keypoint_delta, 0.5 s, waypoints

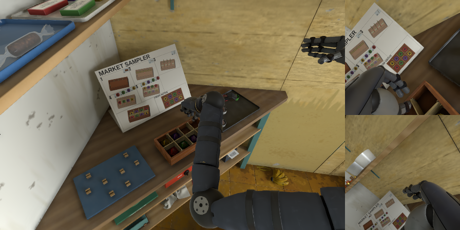R 408 275 526, -97 19 13, 14 0 99, 96, tips 15 -12 123, 21 106 124, 4 106 125, -13 107 122, -28 104 102. L 65 594 581, -13 99 7, 40 12 -91, 13, tips 15 -33 124, 24 -61 126, 7 -61 125, -10 -40 66, -21 -39 59. Camera 693, -2 71 71, 100 3 0

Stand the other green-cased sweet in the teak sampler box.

R500500500 L644499629499500502528503499t500500500i500499500m500500500r500500500l501500499
